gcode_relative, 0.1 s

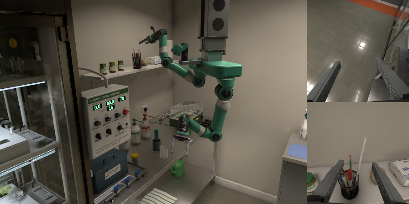R 387 -549 1794, 52 -79 -33, -85 -53 -7, 65. L 338 315 1163, 37 70 -61, 93 -32 20, 80. Base. Camera 745 1535 1869, -20 -94 -28, -98 21 -3

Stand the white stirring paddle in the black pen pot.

T1 G91 G1 X-0.5 Y0.1 Z0.0
